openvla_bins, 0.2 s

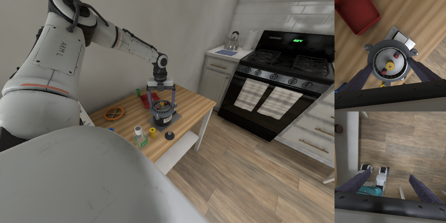R 315 191 99, 0 74 67, 71 47 -52, 128. L -32 -41 678, 1 73 68, 100 -1 -1, 119. Base. Head 45 42. Camera 563, 0 -74 -67

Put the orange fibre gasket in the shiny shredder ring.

128 128 128 128 128 128 255 127 112 113 128 128 128 237 128 128 128 128 128
